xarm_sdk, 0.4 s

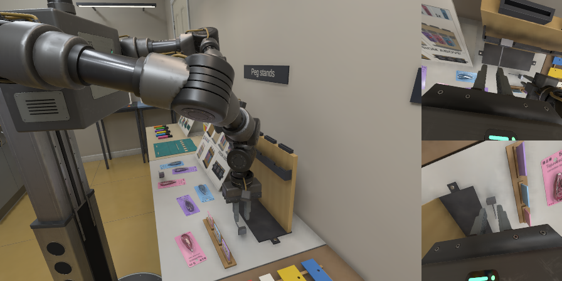R 530 -136 71, -1 0 -100, -98 -21 1, 24. L 530 56 233, 27 5 -96, 25 -97 2, 22. Base. Camera 448 -710 543, 0 94 -34, 100 -2 -5
right.set_servo_cartesian([530.3, -135.6, 70.7, 179.6, 0.1, -77.9])
right.set_gripper_position(183)
left.set_servo_cartesian([530.0, 55.8, 232.7, 179.0, -16.0, 14.5])
left.set_gripper_position(167)
base.move(0.0, 0.0, 0.0)

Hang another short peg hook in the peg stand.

right.set_servo_cartesian([529.3, -135.5, 70.4, 179.8, 0.1, -77.8])
left.set_servo_cartesian([432.7, 116.5, 203.5, 179.2, -11.0, -8.9])
left.set_gripper_position(190)
base.move(0.2, 0.0, 0.0)
